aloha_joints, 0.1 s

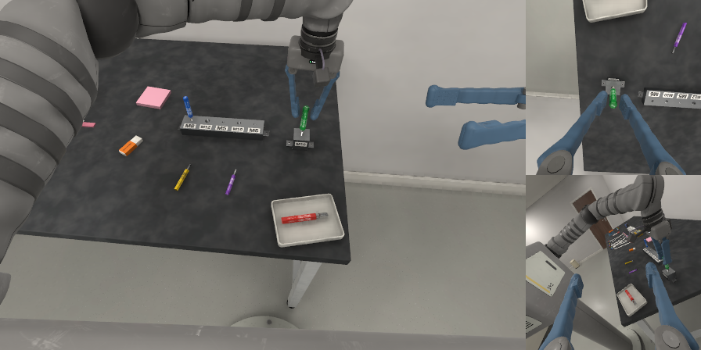R joints 14 38 23 119 -96 115 -57, 387 -248 295, 9 98 -19, 92 -15 -35, 124. L joints 99 -2 -105 64 135 -96 84, 576 -80 121, 0 0 -100, 15 99 0, 25. Camera 91 2 565, 56 2 -83, 3 -100 0
[1.735, -0.028, -1.837, 1.123, 2.349, -1.684, 1.465, 0.20, 0.246, 0.664, 0.410, 2.073, -1.672, 2.015, -0.990, 1.00]

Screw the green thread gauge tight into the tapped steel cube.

[1.812, -0.055, -1.972, 1.120, 2.446, -1.577, 2.095, 0.20, 0.246, 0.663, 0.410, 2.074, -1.672, 2.015, -0.990, 1.00]
